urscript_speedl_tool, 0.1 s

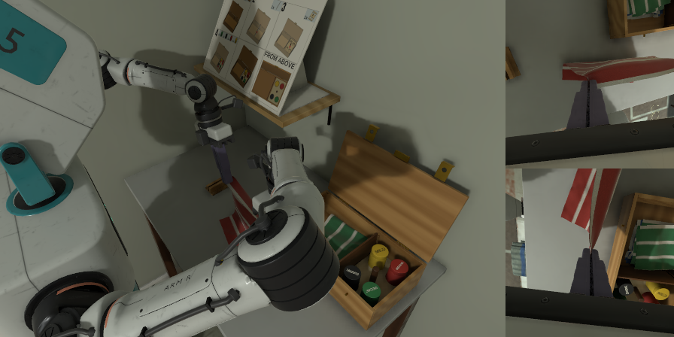R 35 641 496, -1 100 0, 81 1 58, 2. L -107 624 706, 16 96 -22, 56 -27 -78, 2. Base. Camera 818, -4 64 77, 100 5 0

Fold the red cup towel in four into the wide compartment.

speedl(in_tool([0.001, 0.065, 0.062, 0.00, 0.00, 0.00]), a=5) # right
rq_move(255) # right
speedl(in_tool([0.059, -0.020, 0.060, 0.00, 0.00, 0.00]), a=5) # left
rq_move(255) # left
set_base([0.000, 0.000, 0.00])
